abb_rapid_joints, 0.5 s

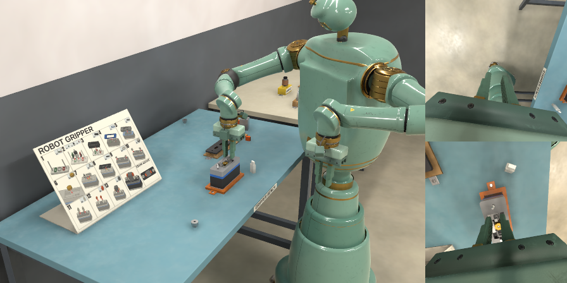R joints 74 26 -80 97 109 -114 72, 458 -95 107, 0 -1 -100, -57 82 -1, 18. L joints 100 77 -98 126 121 -104 -74, 364 340 187, 1 0 -100, 41 -91 0, 23. Torso joints 381. Base. Camera 1147 1261 845, -38 -83 -41, -91 42 -2
T_ROB_R: MoveAbsJ [74.5,25.9,-80.3,96.6,109.2,-113.9,71.8], vmax, fine, tool0;
T_ROB_R: g_MoveTo 17.9;
T_ROB_L: MoveAbsJ [99.6,76.5,-98.2,125.7,121.0,-103.9,-74.2], vmax, fine, tool0;
T_ROB_L: g_MoveTo 22.8;
Set_torso [380.6];
Set_base [0.0,0.0,0.0];

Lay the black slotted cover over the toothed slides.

T_ROB_R: MoveAbsJ [74.3,39.5,-78.2,108.0,112.8,-115.4,70.7], vmax, fine, tool0;
T_ROB_R: g_MoveTo 47.2;
T_ROB_L: MoveAbsJ [99.3,76.6,-98.3,125.6,120.7,-103.7,-74.4], vmax, fine, tool0;
Set_torso [381.7];
Set_base [-0.1,-0.2,0.0];
